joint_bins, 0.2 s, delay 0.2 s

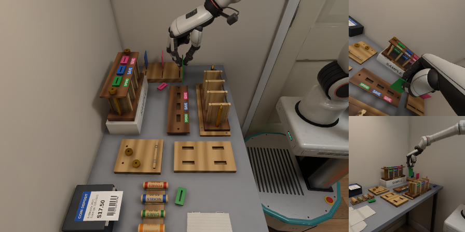R joints 3 -2 104 -8 42 -20, 652 -6 224, 8 -5 -100, 99 6 8, 0, tips 22 57 176, 34 76 178, 9 77 177, -14 60 80, -30 55 76. Torso joints 377. Base. Camera 609 644 620, 9 -67 -73, -99 -10 -3

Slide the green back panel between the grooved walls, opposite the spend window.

110 108 145 106 132 156 0 128 128 128 128 128 128 128 128 128 128 128 128 128 128 128 128 128 128 128
